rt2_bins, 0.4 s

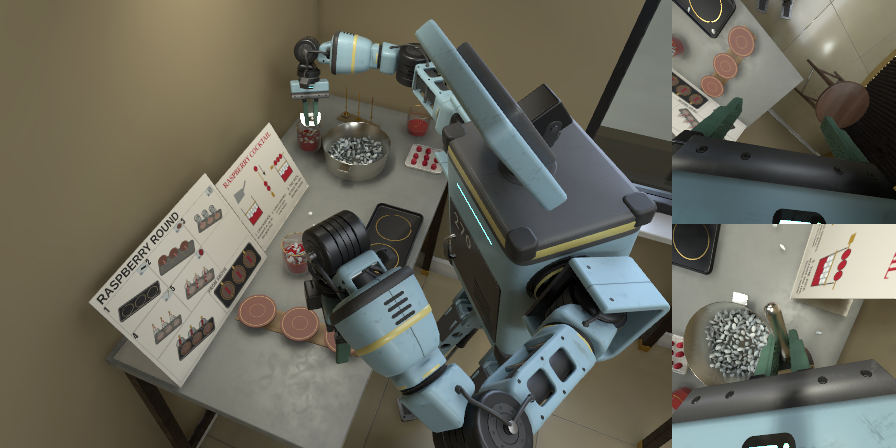R 325 -648 1052, 3 34 -94, 100 -9 0, 15. L 440 180 1248, 0 0 -100, 1 100 0, 110. Base. Camera 542 608 1970, -16 -66 -74, -98 22 1

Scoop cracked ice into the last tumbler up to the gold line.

0 128 145 114 71 134 126 255 128 128 128 128 128 128 0 128 128 128
